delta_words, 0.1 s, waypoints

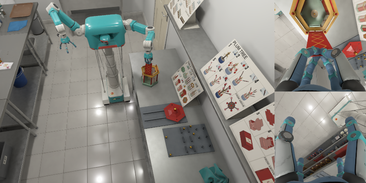R -688 1167 1393, 0 100 0, 98 0 18, 126, tips 0 -73 123, 72 0 123, 0 72 123, -72 0 123. L 116 1234 1248, 11 99 -6, 91 -7 41, 1, tips 0 7 123, 7 0 122, 0 -7 123, -8 0 122. Base. Camera 2451, 0 81 59, 100 0 0

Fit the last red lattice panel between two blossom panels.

R right 0 L right 1 down 1 close 1t500478484i469500472m499532474r530500475 B500500500
